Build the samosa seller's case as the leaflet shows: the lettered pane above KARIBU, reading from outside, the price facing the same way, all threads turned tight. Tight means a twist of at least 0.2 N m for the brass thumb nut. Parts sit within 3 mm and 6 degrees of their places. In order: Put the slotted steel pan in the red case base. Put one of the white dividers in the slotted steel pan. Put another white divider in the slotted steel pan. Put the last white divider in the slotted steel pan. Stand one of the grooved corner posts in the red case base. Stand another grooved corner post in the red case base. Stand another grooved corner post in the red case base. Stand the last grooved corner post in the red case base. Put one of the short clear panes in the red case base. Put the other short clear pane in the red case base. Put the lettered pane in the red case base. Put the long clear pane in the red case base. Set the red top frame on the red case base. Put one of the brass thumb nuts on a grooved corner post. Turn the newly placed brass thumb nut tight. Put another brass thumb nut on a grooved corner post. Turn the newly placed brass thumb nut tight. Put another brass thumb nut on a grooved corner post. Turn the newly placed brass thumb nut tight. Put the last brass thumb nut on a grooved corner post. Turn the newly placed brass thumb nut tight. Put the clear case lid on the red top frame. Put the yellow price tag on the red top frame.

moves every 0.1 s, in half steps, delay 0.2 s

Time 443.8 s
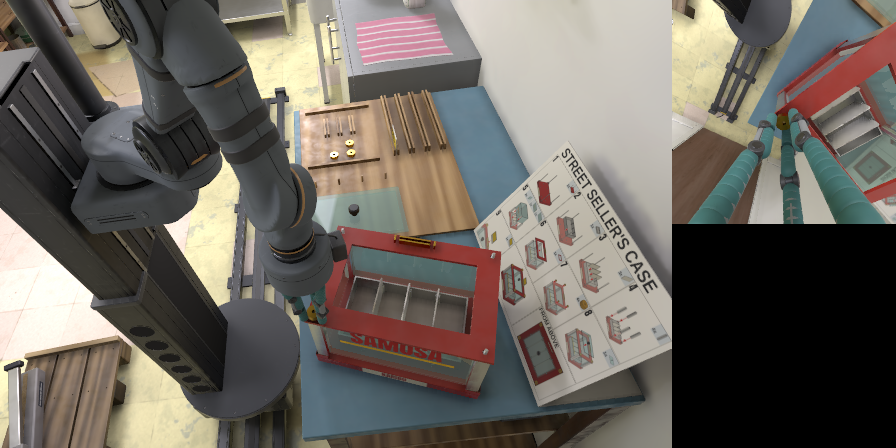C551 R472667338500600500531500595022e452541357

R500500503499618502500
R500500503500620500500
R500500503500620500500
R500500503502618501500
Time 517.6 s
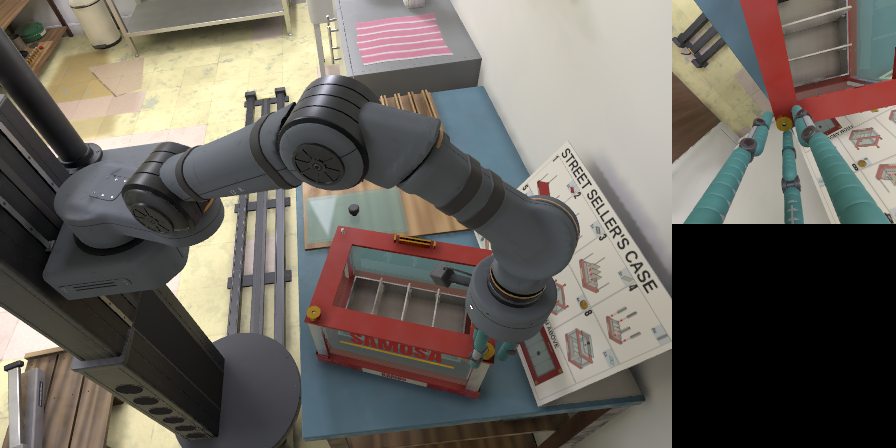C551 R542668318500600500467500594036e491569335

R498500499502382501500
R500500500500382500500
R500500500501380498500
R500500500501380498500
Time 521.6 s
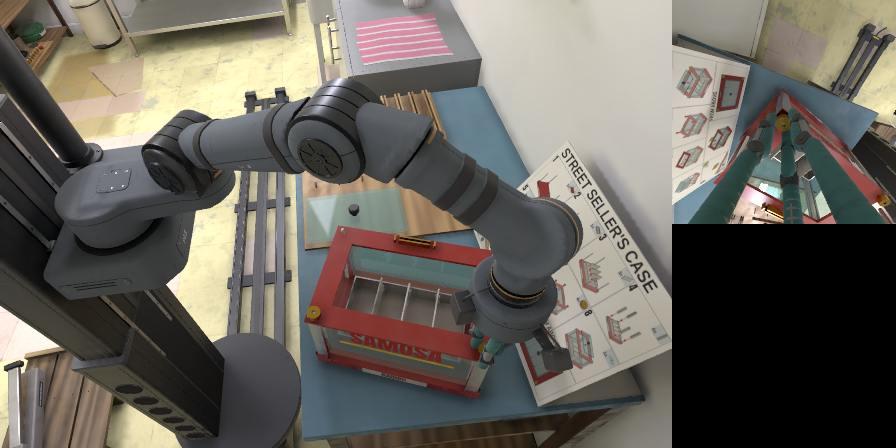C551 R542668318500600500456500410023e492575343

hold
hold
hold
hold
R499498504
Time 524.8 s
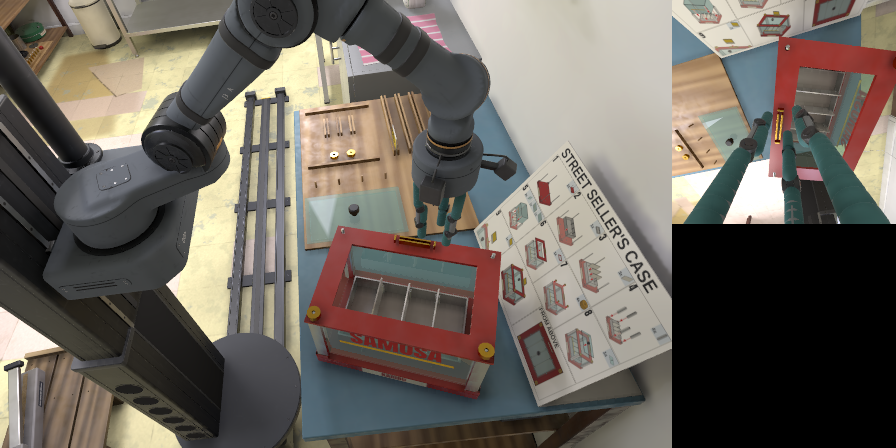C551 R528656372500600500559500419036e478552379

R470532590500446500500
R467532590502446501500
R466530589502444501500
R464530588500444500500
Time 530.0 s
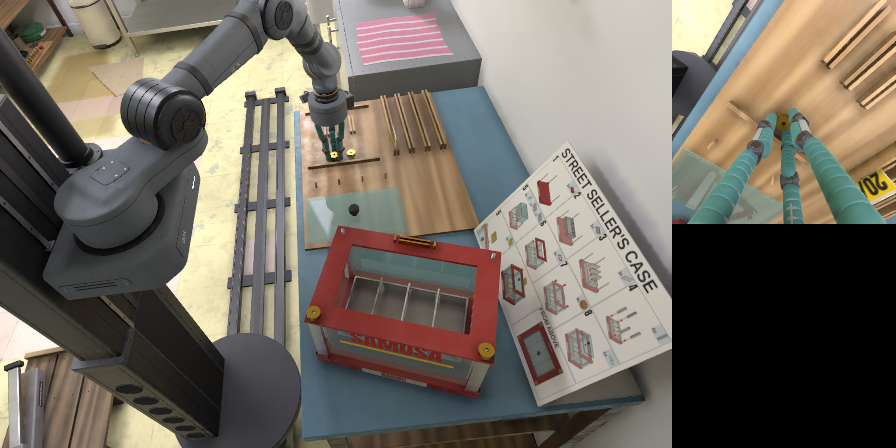C551 R476712489500600500500500600023e455592458

hold
hold
hold
R501478498
R504460495
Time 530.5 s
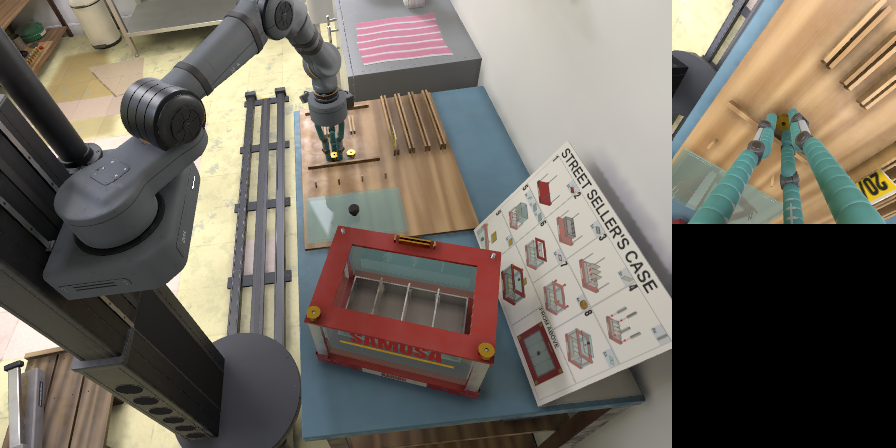C551 R476712489500600500500500600022e455592458

R510458482500498500500
R521468463
R539468442500496500500
R552466421499494502500
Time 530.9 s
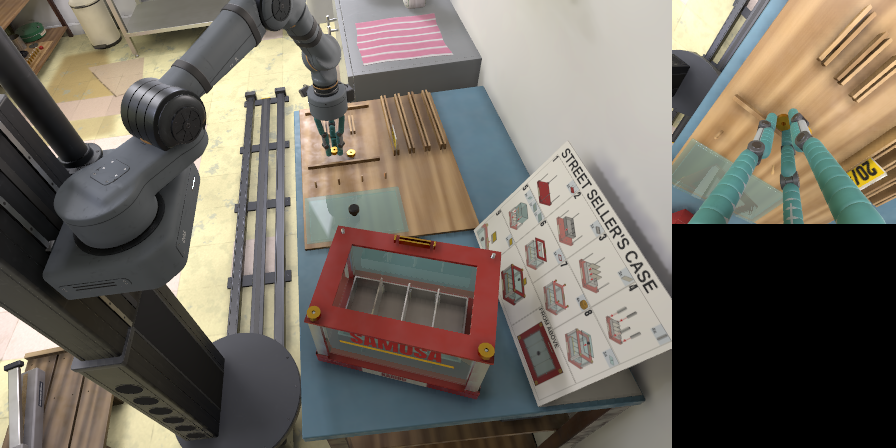C551 R476705487500600501499499600022e456586456

R558462408499494502500
R559460406499494502500
R559460406499494502500
R559462406499492502500
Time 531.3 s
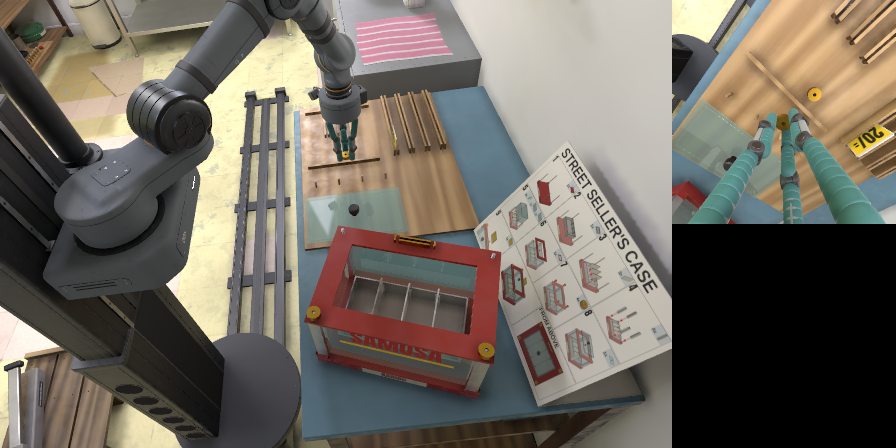C551 R487698471500600501496499600022e464576445

R561462404500492500500
R561460404498494499500
R561460404498494499500
R561460407499494502500
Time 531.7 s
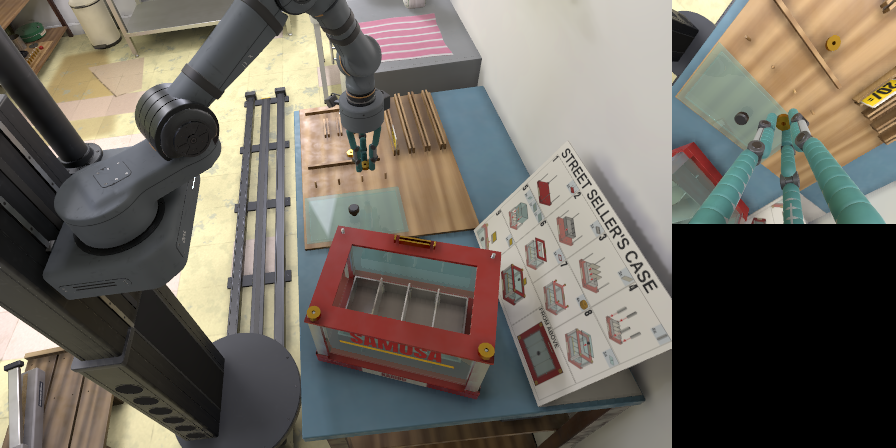C551 R501688448500600501490499599022e475565425

R562460406499492502500
R562462406500492500500
R559462406500494500500
R559460406500494500500
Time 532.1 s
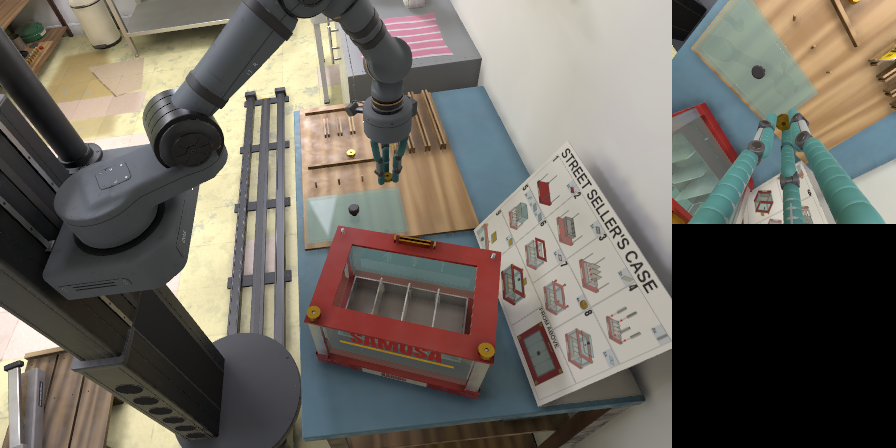C551 R513681430500600501485499599022e480561413

R562460406498494499500
R562460406498492499500
R562460406500492500500
R562462406500494500500
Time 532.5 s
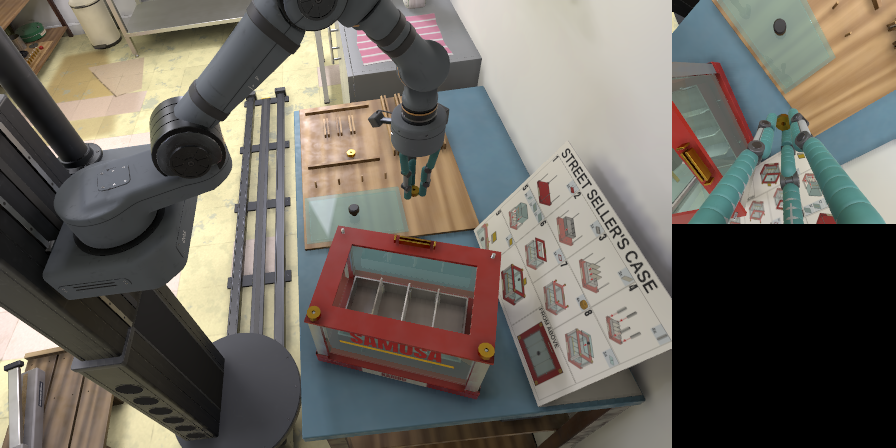C551 R526672410500600501480499598022e484558397

R561462404500494500500
R562462406498492499500
R561462407498492499500
R558462410500494500500
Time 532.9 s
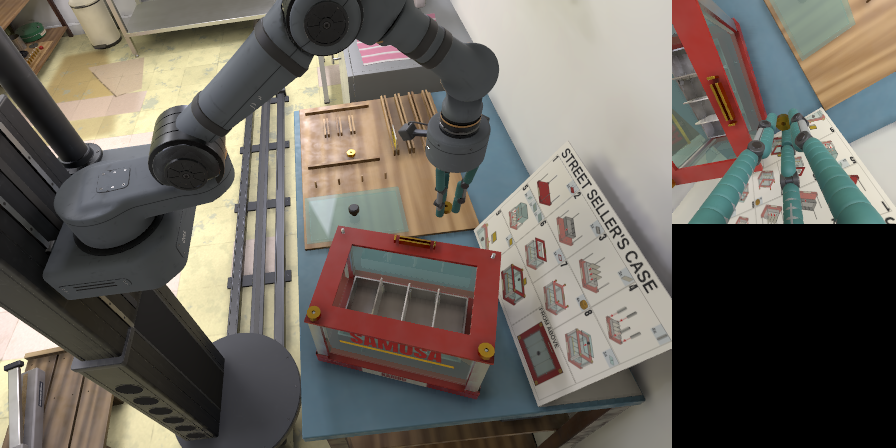C551 R539663389500600501475499597022e489560382

R552468421500496500500
R542478439500496500500
R528498461498496499500
R515514479
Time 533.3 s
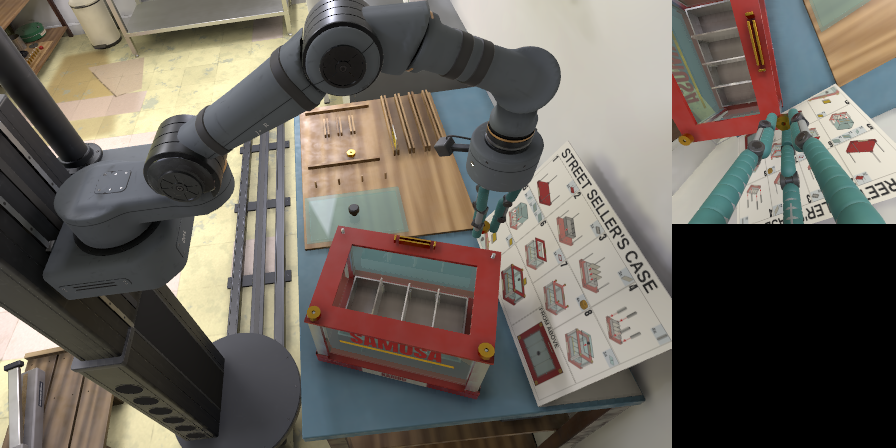C551 R552655368499600501470499595022e496568367

R508514491
hold
hold
hold
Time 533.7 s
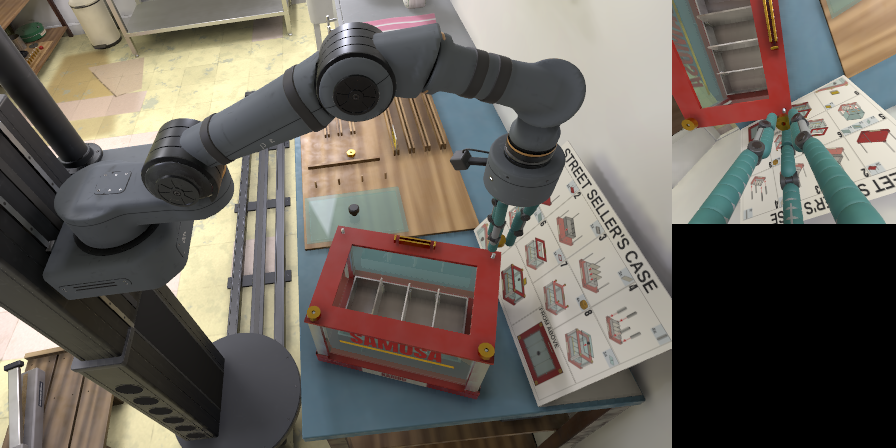C551 R555656364500600500468500595022e498571365

hold
R499516502
R499532502
R499536502
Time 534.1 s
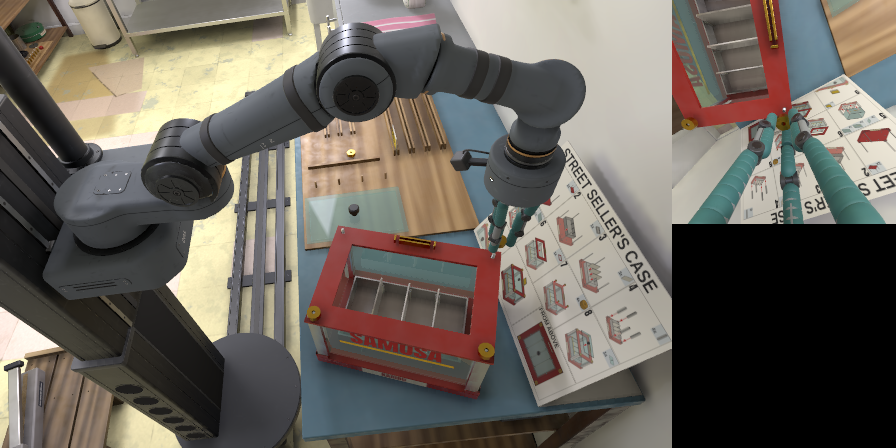C551 R555658364500600500469500595022e498572365

R500528500501500498500
R500520500
R500514500500492500500
R500508500500454500500
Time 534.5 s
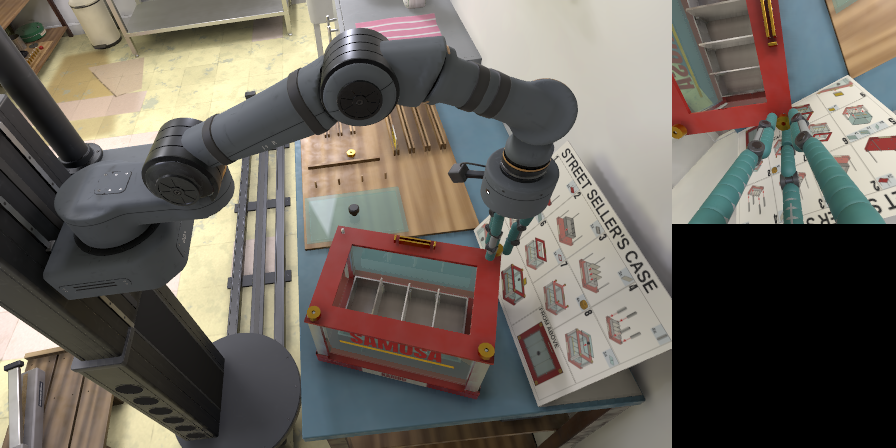C551 R555664364500600500469500595022e498573365

R500502500500412500500
R500500500501392498500
R498500499501390498500
R498500499500390500500
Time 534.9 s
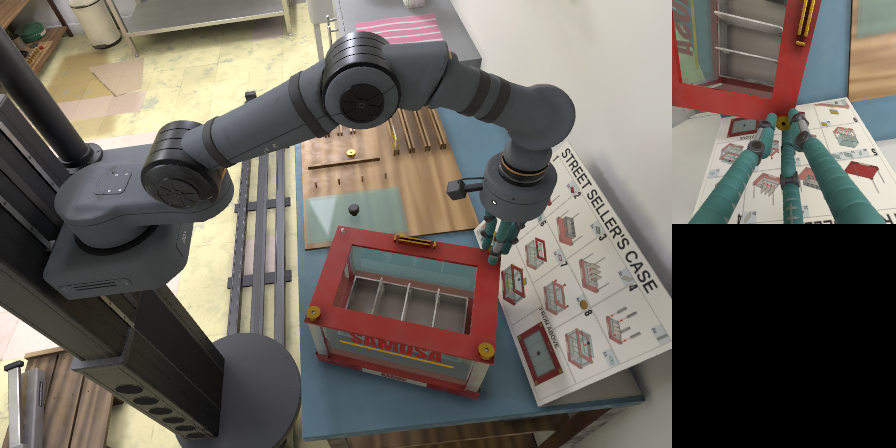C551 R555665364500600500431500573022e499574365

R501500498500390500500
R503500500500390500500
R502500501501388498500
R502502501501388498500
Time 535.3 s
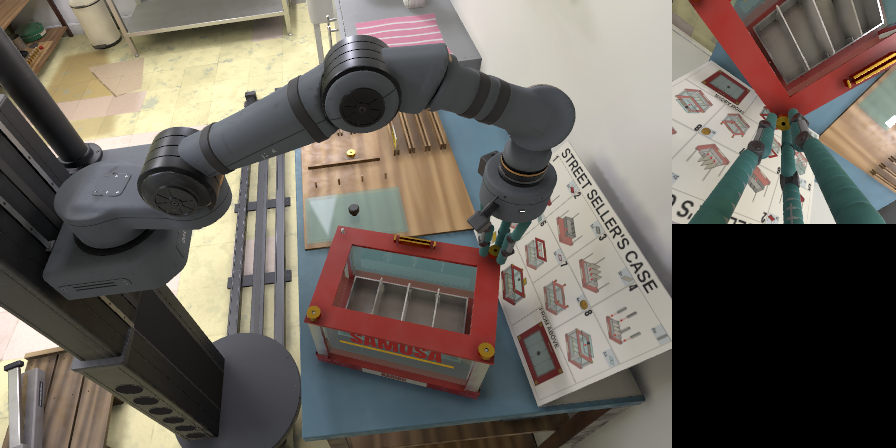C551 R555665364500600500400500499022e499574363

R500504500500396500500
R500504500500436500500
R500502500500476500500
hold
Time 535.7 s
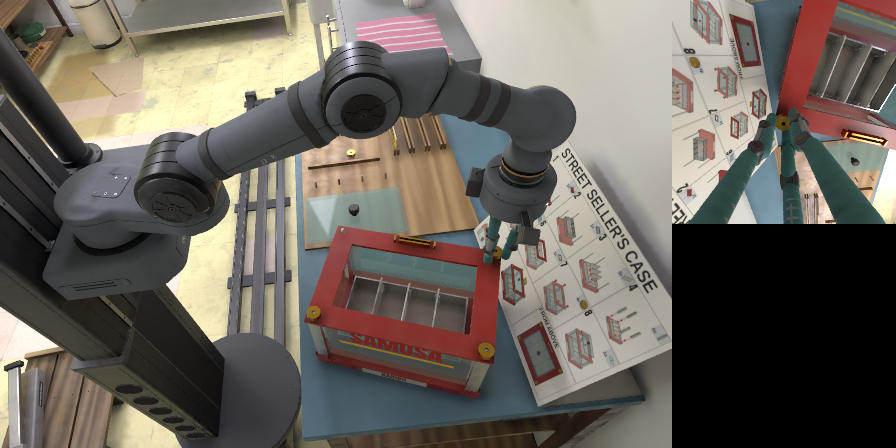C551 R555666364500600500430500429022e499575362

hold
R500504500
R500508500500508500500
R502508501500548500500
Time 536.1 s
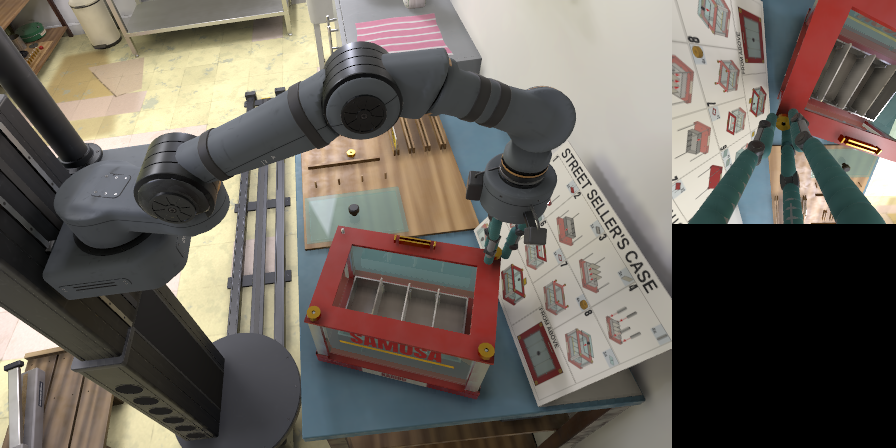C551 R555666364500600500432500427022e499575361

R502504501500594500500
R502504501500616500500
R502504501500620500500
R502504501499620502500
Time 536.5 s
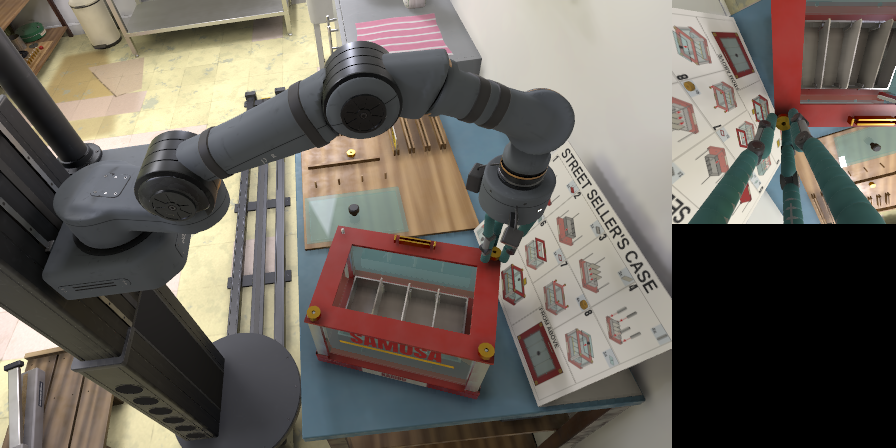C551 R555667364500600501406500465022e499575362

R502504501499620502500
R500504500499620502500
R500504500500622500500
R500504500499622502500
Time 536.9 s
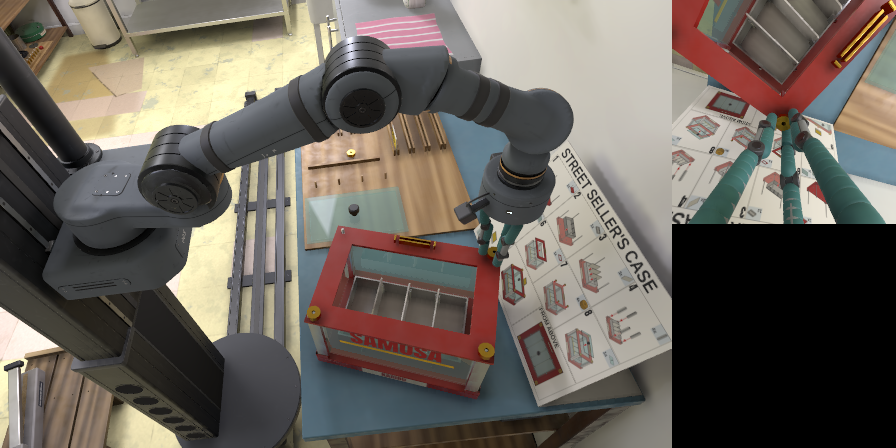C551 R555667364500600500413500550022e499575363

R500504500499620502500
R500504500499620502500
R500504500500620500500
R500504500500620500500
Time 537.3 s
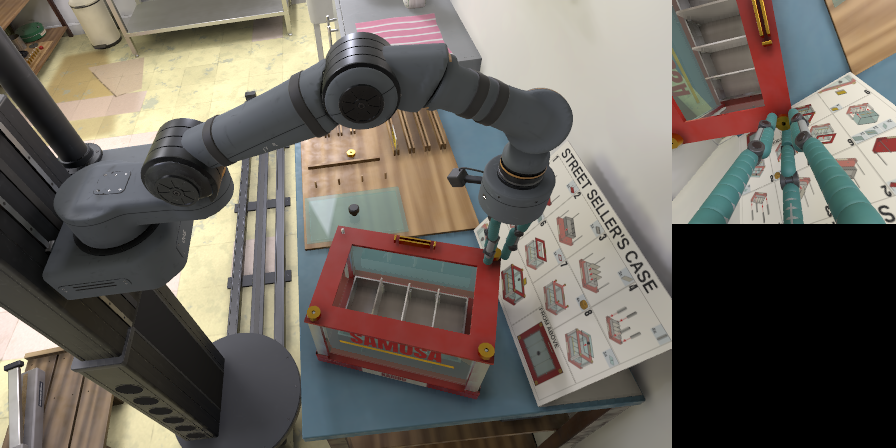C551 R555667364500600500484500599022e499574365

R500504500500622503500
R500504500500622503500
R500504500499620502500
R500504500500618500500
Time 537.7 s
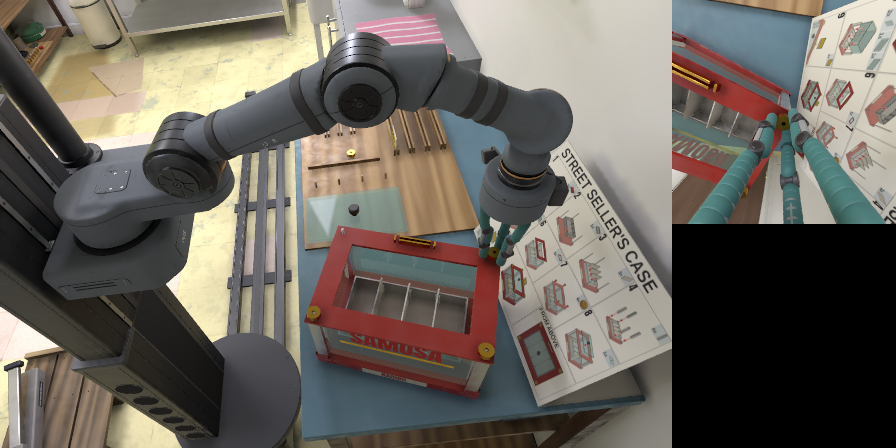C551 R555667364500600501575500566022e499576367

R499504502500620500500
R499506502499620502500
R499506502500622503500
R499506502500620503500e498522511
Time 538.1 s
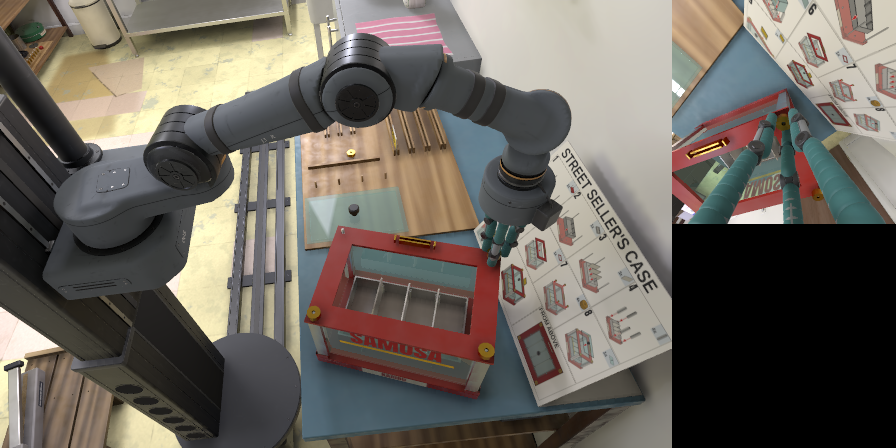C551 R555667364501600500599499485022e498577369

R499506502499620502500
R499506502499620502500
R500506503500620503500
R500506503500620503500
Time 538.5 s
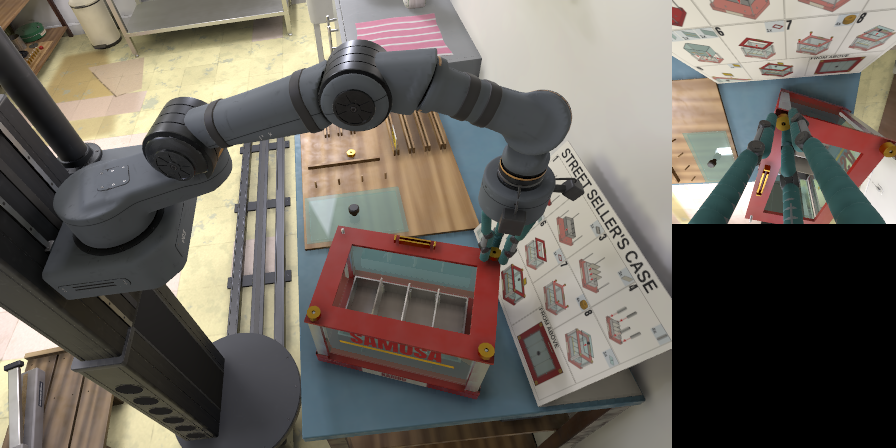C551 R555667364501600500560500420022e498580371

R500506503499612502514
R500506503499572502500
hold
R500500497500504500500
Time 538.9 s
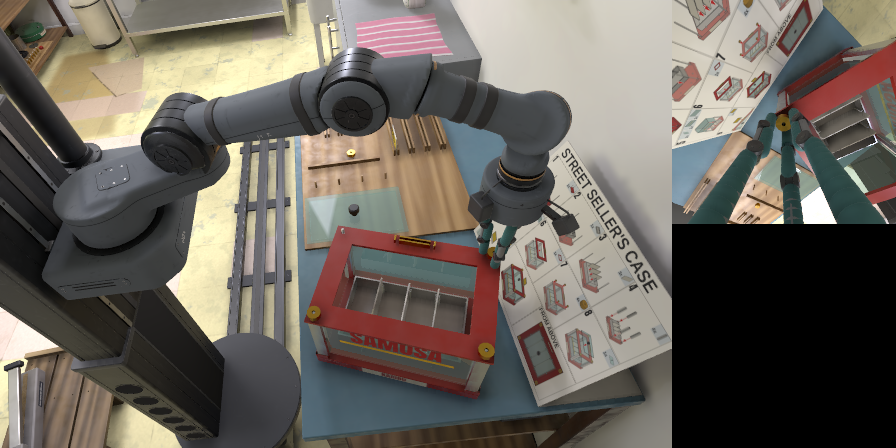C551 R555667364501600500482500402027e497583372

hold
hold
R500500503
hold
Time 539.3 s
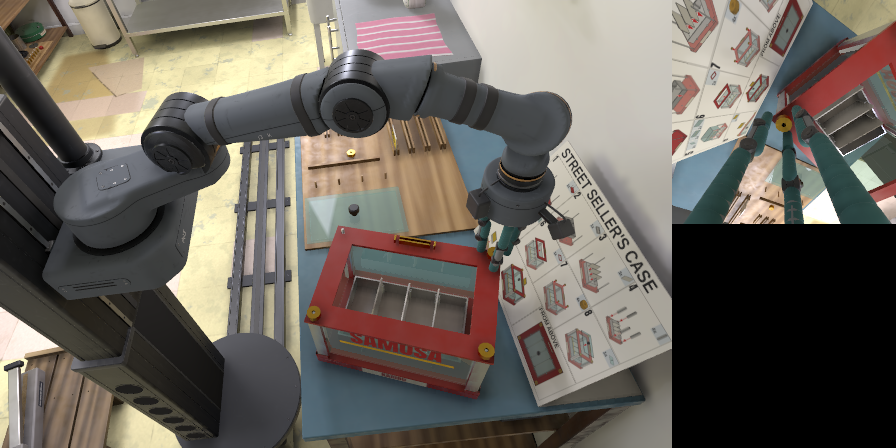C551 R555667364501600500478500403036e497584373

hold
R500500500500452500500
R500500500500402500500
R500500500500382500500
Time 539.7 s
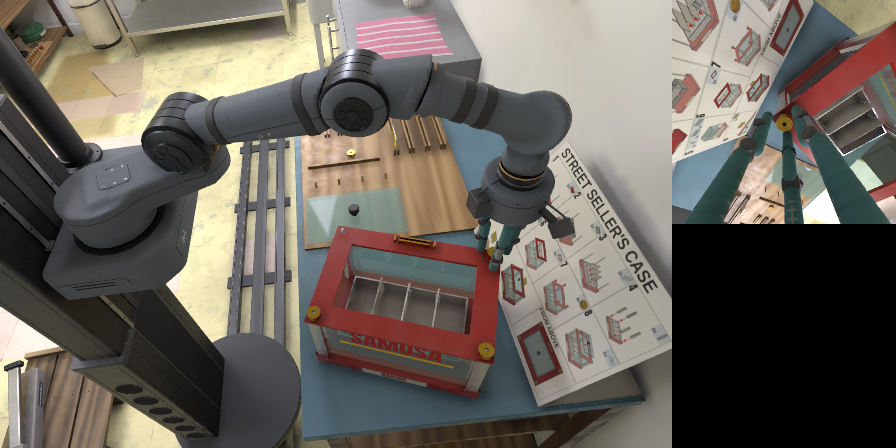C551 R555667364500600500481500402036e497584373

R501498498501382498500
R498498499503382500500
R498498499500380500500
R500500500500380500500
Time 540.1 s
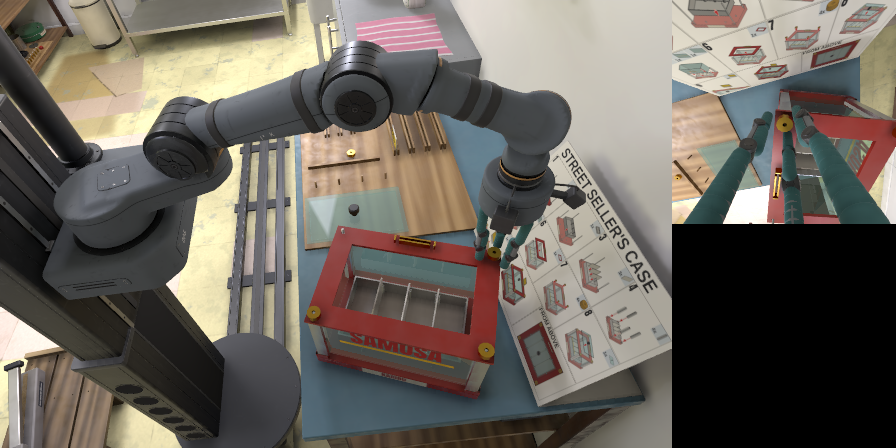C551 R555667364500600500562500422036e498580371

R502500501501380498500
R501500498501382498500
R498500499501382498500
R500500500500382500500
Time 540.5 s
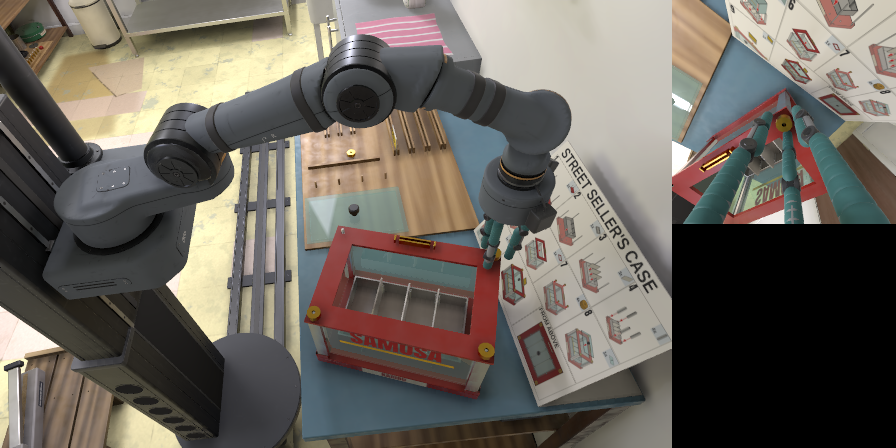C551 R555667364500600500600500500036e499577369

R500498500500380500500
R500500500502380501500
R500500500503382500500
R500500500501382498500
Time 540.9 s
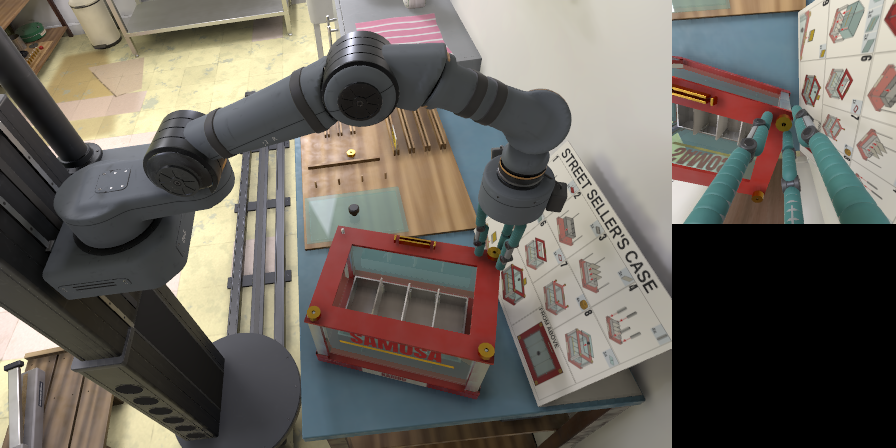C551 R555667364500600500563500577036e499575368

R500500500501380498500
R500500500500380500500
R500498500500382500500
R500498500500382500500
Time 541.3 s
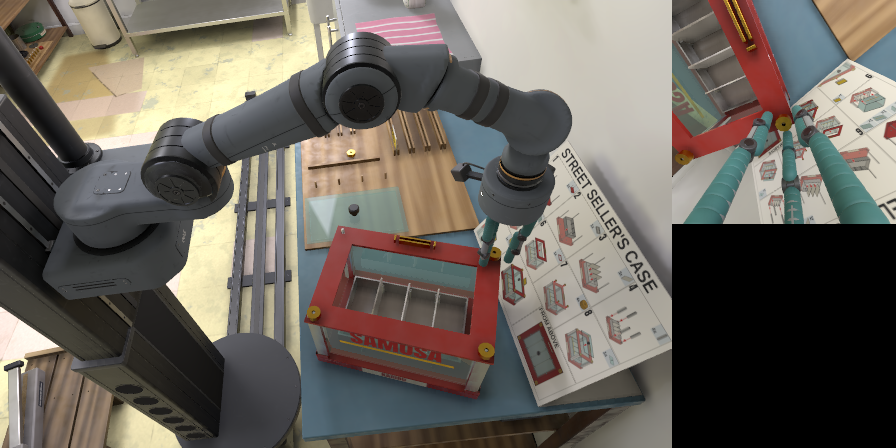C551 R555667364500600500481500598036e499574365

R498500499500380500500
R500500500500380500500
R500500500502382501500
R500500500502380501500
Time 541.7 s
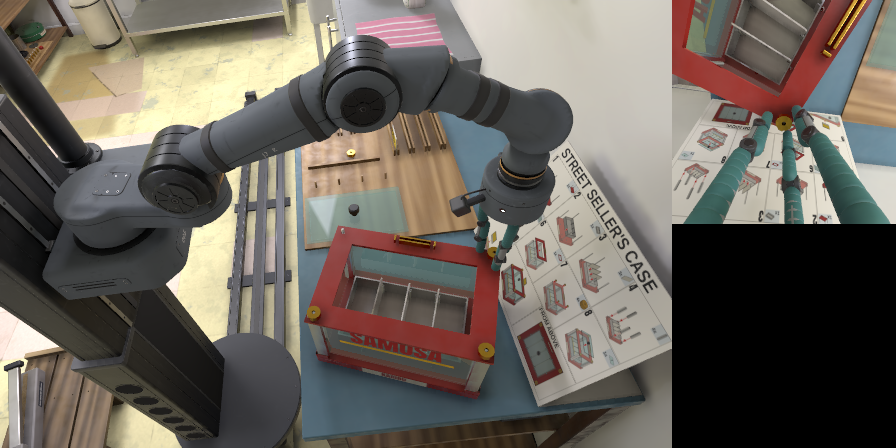C551 R555667364500600500412500547036e499574363

R500500500501380498500
R500500500501382498500
R500500500500390500463
R500500500500430500500
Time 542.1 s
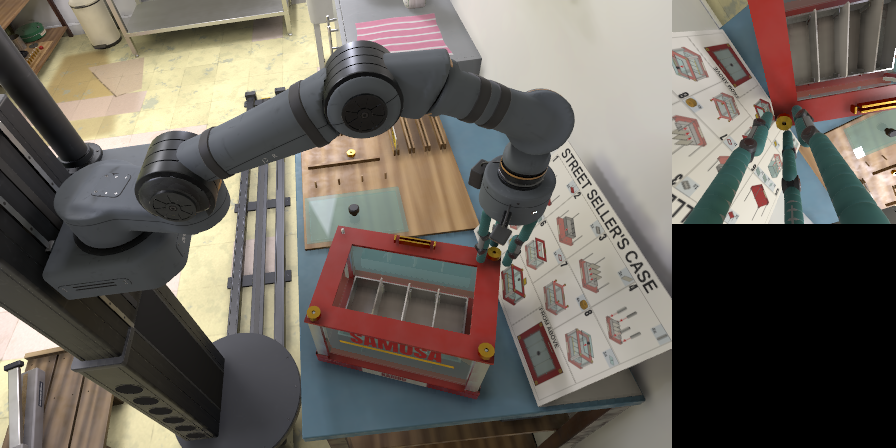C551 R555667364500600500408500461036e499575362

R500500500500474500500
hold
hold
hold
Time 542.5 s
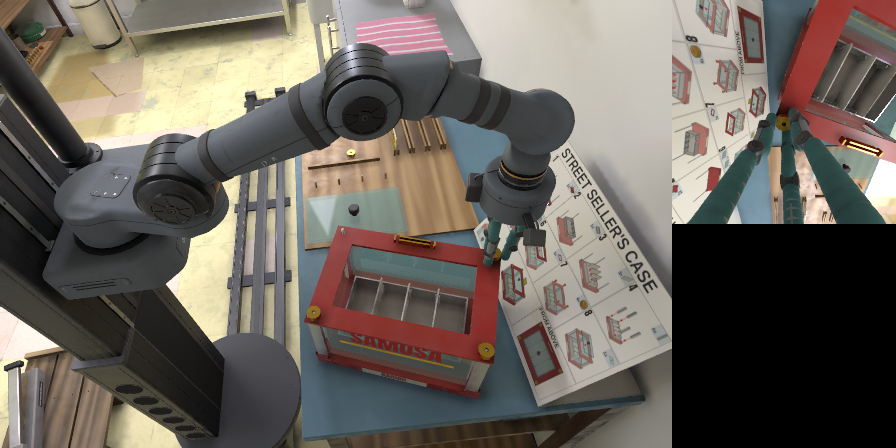C551 R555667364500600500432500427023e499576361

hold
hold
R500500500500508500500
R500500500500548500500
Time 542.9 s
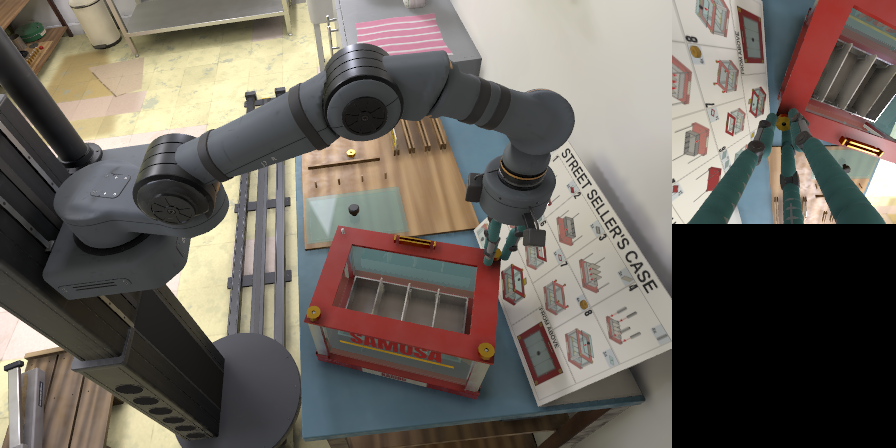C551 R555667364500600500432500427022e499576361

R500500500500594500500
R502500501500616500500
R502500501500618500500
R502500501500618500500
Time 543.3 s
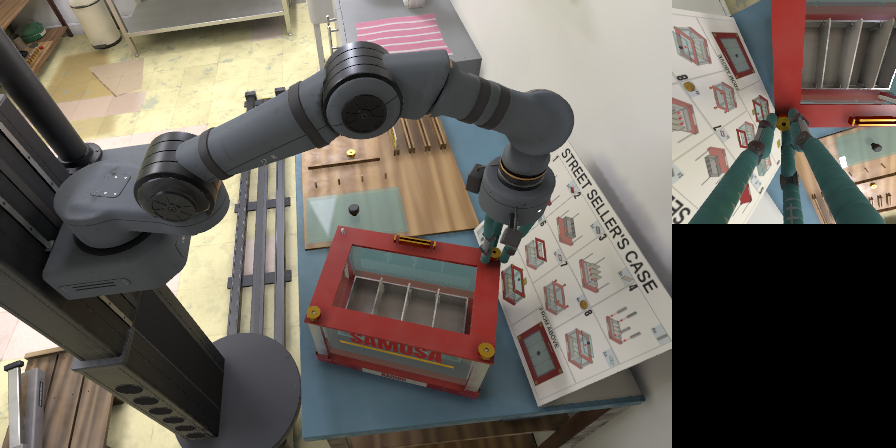C551 R555667364500600500406500465022e499575362

R502500501499618502500
R502500501499620502500
R502500501500620500500
R502500501500620500500
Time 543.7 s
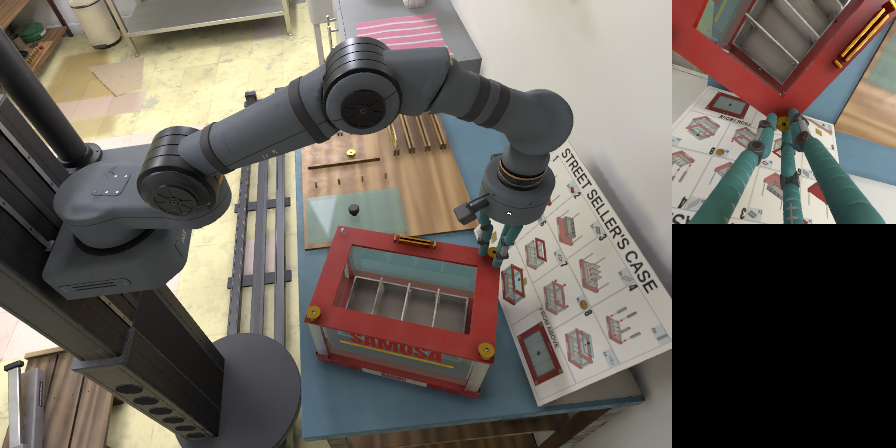C551 R555667364500600500413500550022e499575363

R500500500500618500500
R500500500500620500500
R500500500499620502500
R500500500499620502500
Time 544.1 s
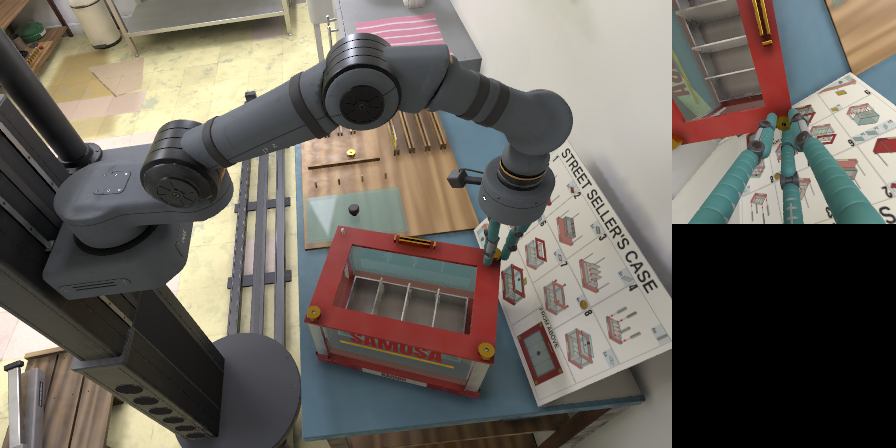C551 R555667364500600501484500599022e499574365

R500500500500620500500
R500500500500620500500e498508514
R500500500499618502500
R500500500499618502500
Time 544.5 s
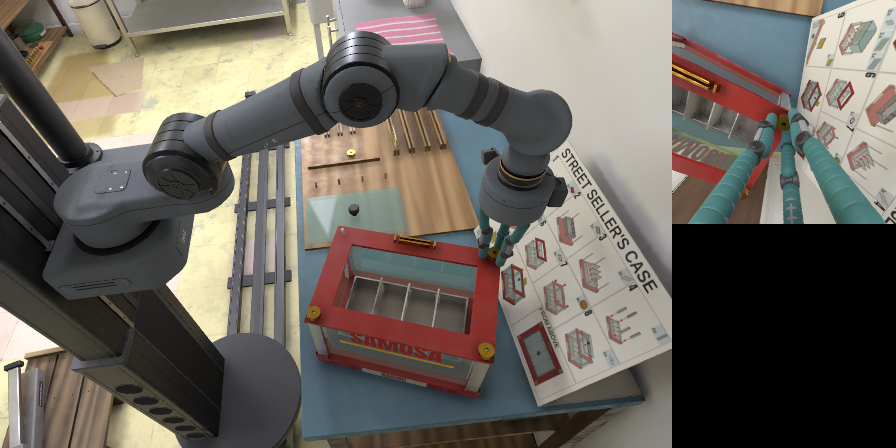C551 R555667364500600501567499574022e499575366

R500500500499620502500
R500500500499620502500
R500500500499620502500
R500500500499620502500
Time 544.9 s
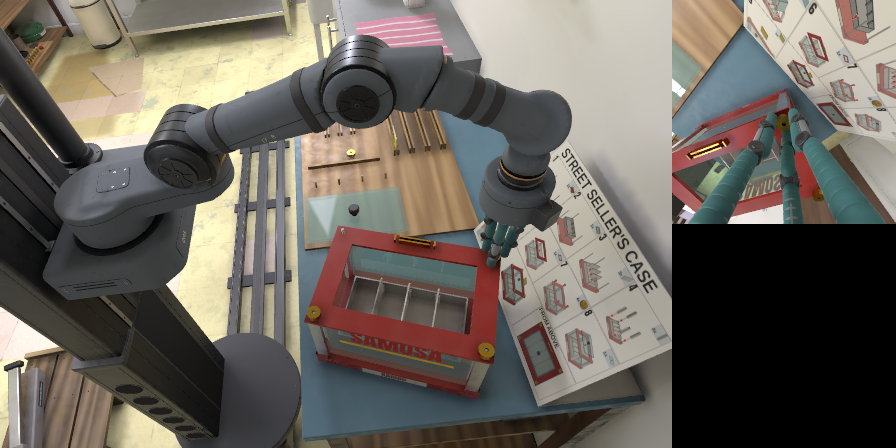C551 R555667364500600501600500496022e499577369

R500500500499618502500
R499500502499618502500
R499500502499618502500
R499500502499620502500
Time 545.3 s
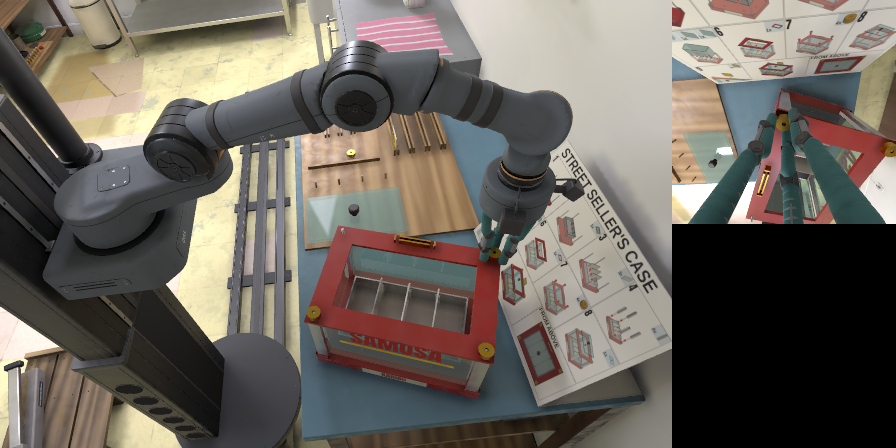C551 R555667364500600500560500420022e498580371

R499500502500612500514
R499500502500570500500
hold
R500500500499504502500
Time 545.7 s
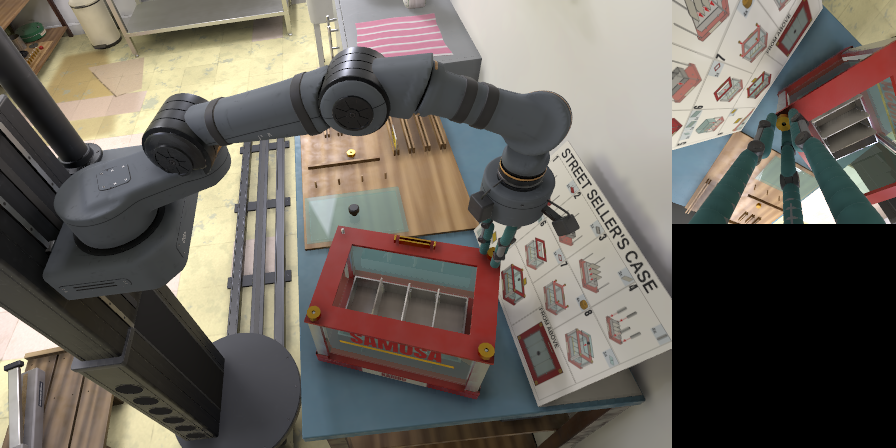C551 R555667364501600501482501402024e497583372

hold
hold
hold
hold
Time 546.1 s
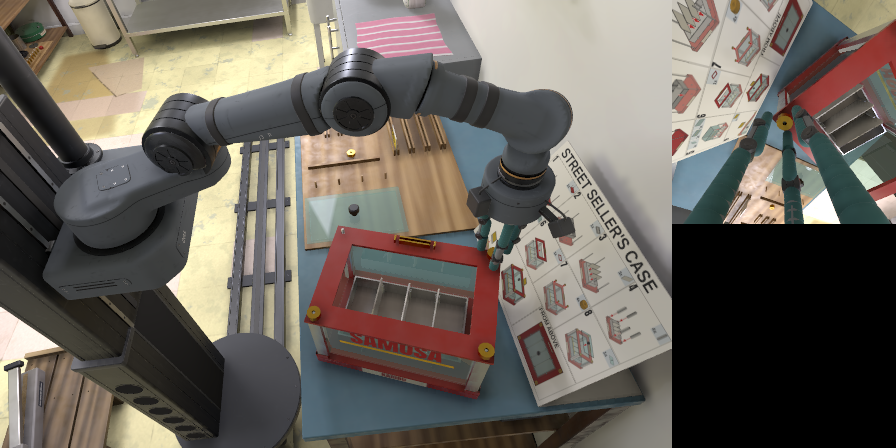C551 R555667364500600500477500403036e498583373

R498500499500450500500
R498500499501402498500
R500500500501382498500
R500500500500380500500
R503500500500380500500
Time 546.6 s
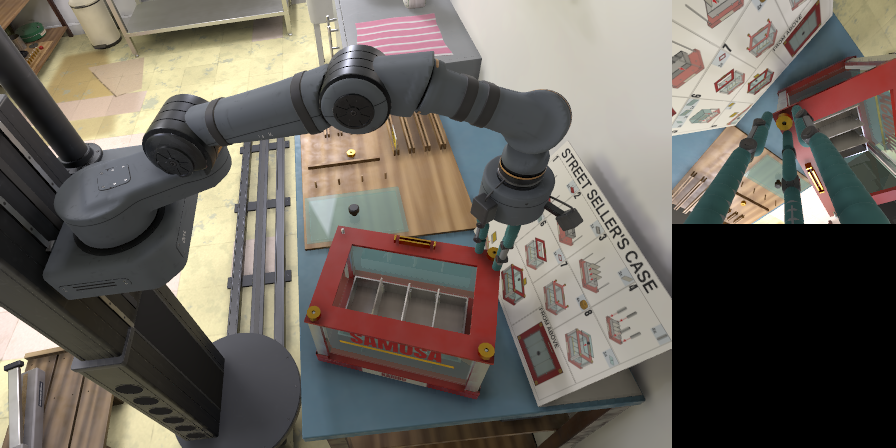C551 R555667364501600500523500403036e498580372

R501500498500380500500
R500500500501380498500
R500498500503382500500
R500500500503382500500
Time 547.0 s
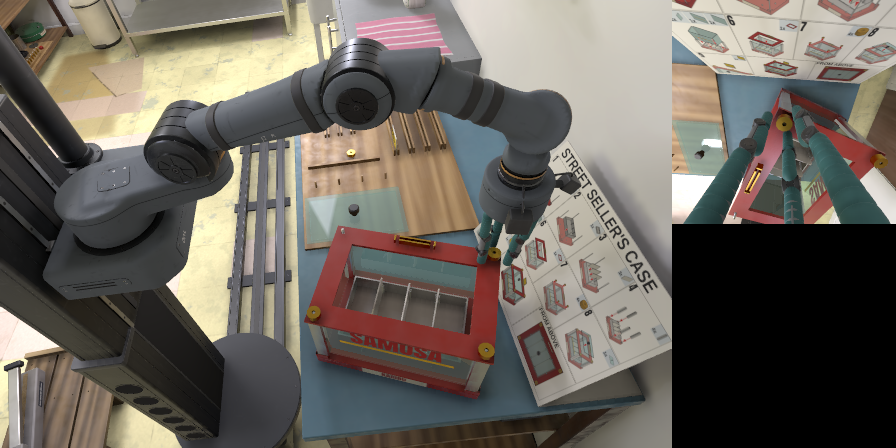C551 R555667364500600500590500457036e498578370

R500502500500382500500
R500500500501382498500
R500498500501382498500
R498498499501380498500
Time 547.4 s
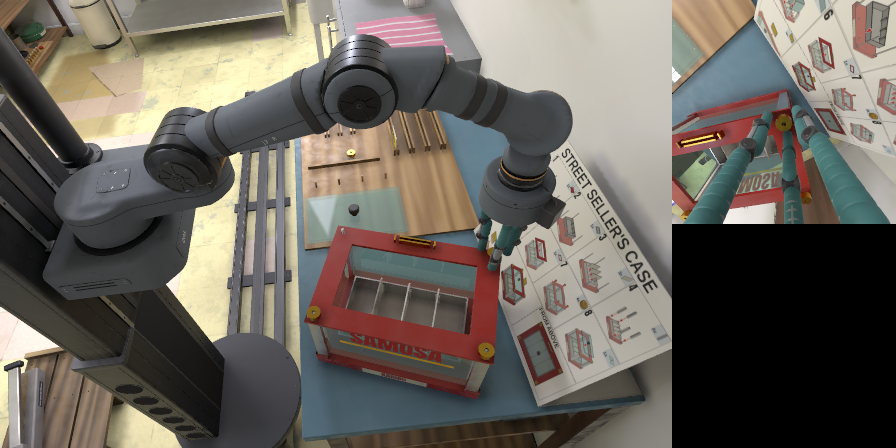C551 R555667364500600500595500532036e499576368

R500500500500380500500
R500500500500380500500
R500502500500380500500
R500500500501382498500
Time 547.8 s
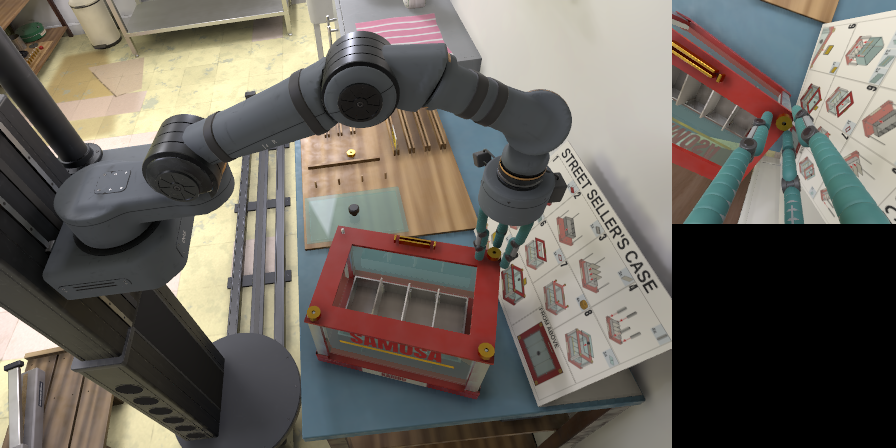C551 R555667364500600500535500594036e499575366

R500500500502382501500
R500500500502382501500
R500500500500382500500
R500500500501380498500
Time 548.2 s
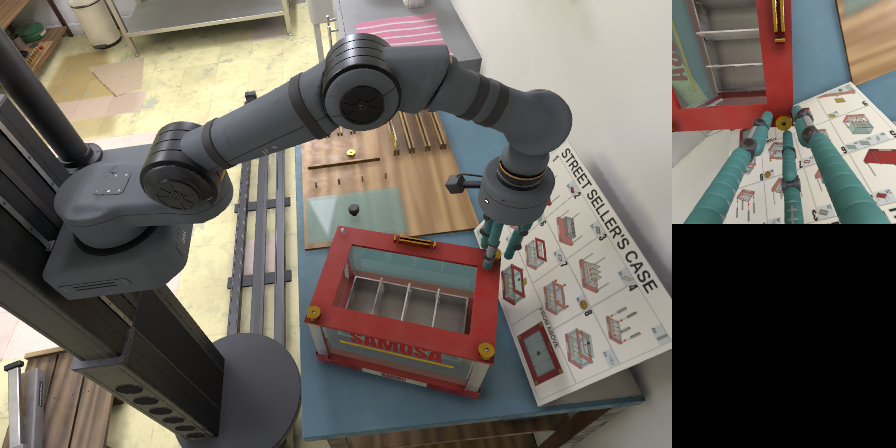C551 R555667364500600500440500580036e499575364

R500500500501380498500
R498500499500382500500
R500500500500380500500
R502500501500380500500
